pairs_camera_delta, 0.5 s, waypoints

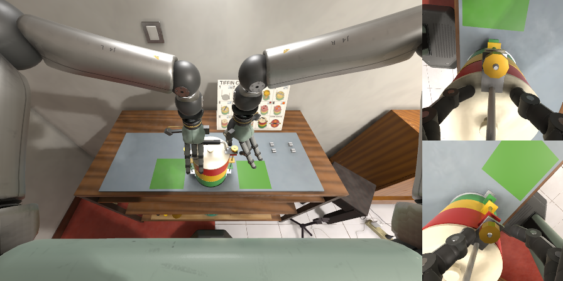R 98 28 568, 0 63 77, 69 56 -46, 42, tips 0 -30 145, 23 97 134, 0 29 146, -23 100 131. L -59 35 576, 0 61 79, -1 -79 61, 42, tips 0 30 144, 23 -102 130, 0 -29 146, -23 -102 130. Base. Head 0 52. Camera 699, 0 -61 -79

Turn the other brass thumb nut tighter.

R: position x=+0 y=-1 z=+2 rotation rx=-0.1 ry=+0.0 rz=+0.0 grip=+1 thumb thumb_x=+0 thumb_y=+0 thumb_z=+0 index index_x=+0 index_y=+4 index_z=-4 middle middle_x=+0 middle_y=+0 middle_z=+0 ring ring_x=+0 ring_y=+3 ring_z=-3 | L: position x=+0 y=+6 z=+8 rotation rx=-0.2 ry=-0.1 rz=+0.1 grip=-33 thumb thumb_x=+0 thumb_y=-12 thumb_z=-3 index index_x=+0 index_y=+9 index_z=+7 middle middle_x=+0 middle_y=+19 middle_z=-4 ring ring_x=+0 ring_y=+9 ring_z=+7 | base forward=+0 left=+0 turn_left=+0.0 | head pan=+0.1 tilt=+0.0
